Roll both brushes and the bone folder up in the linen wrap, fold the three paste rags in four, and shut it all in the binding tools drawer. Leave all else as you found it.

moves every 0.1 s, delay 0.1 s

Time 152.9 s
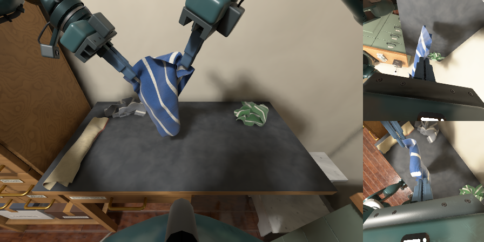C543 R502528330465590526544492589002e586515305 L470538337561579500500500600002e386519287 E500542

R488505493497489496500 L477497488500500509500
R488505492497489496500 L476497488500500509500e494492488
R488505492497490496500 L477498487500500509500
R488505493497490497500e487498503 L477497487500500509500
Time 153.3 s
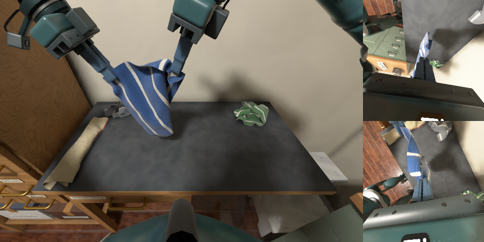C543 R497531327467593517530494595002e580515307 L460537332551586500500500600002e383516283 E500542

R488505493498490497500 L477498488499500510500
R488505493498490497500 L476497488499500510500
R488505492497489496500 L476497488500500509500
R489505493497489496500 L476497488500501509500
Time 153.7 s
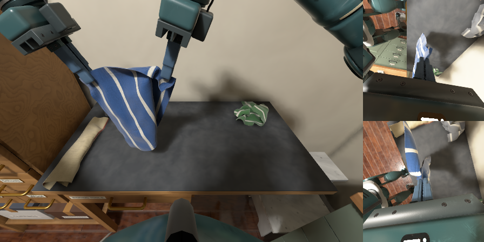C543 R492532324470595508515496599002e575515308 L450536327538592500500500600002e381515278 E500542

R488505493497490497500 L476497488500501509500
R489505493497491497500 L478497489500500509500
R493503496498494498500 L486498493500500506500
hold
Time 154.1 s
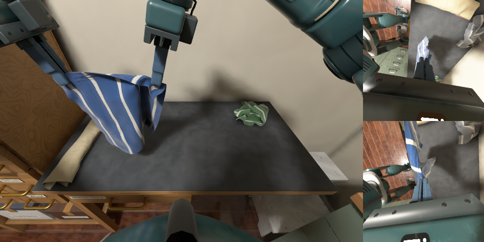C543 R487534322474597500501500600002e568515310 L441535322527596500500500600002e378514274 E500542

R501500500 L500500500
hold
hold
hold
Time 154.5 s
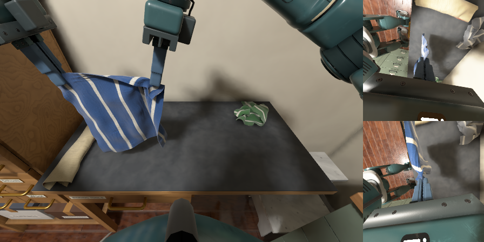C543 R487535321474597500500500600002e567515310 L441535322526597500501500600002e378514274 E500542

hold
hold
hold
hold
